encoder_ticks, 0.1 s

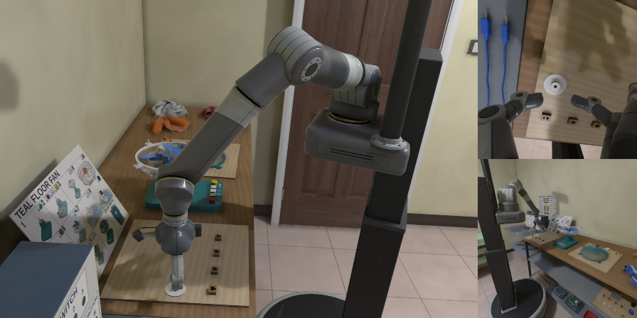R joints -76 66 -26 87 23 43 81, 389 489 66, 4 -6 -100, 55 -83 7, 46, tips 0 -36 158, 30 125 157, 0 34 160, -30 125 157. Torso joints 909. Base. Camera -50 1240 805, 32 -85 -42, -93 -37 6
1185,2802,1757,3032,2309,2536,2969,46,0,-36,158,30,125,157,0,34,160,-30,125,157,909,0,0,2048

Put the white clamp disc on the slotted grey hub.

1189,2815,1763,3023,2315,2527,2969,47,0,-36,158,30,125,157,0,34,160,-30,125,157,909,0,0,2048
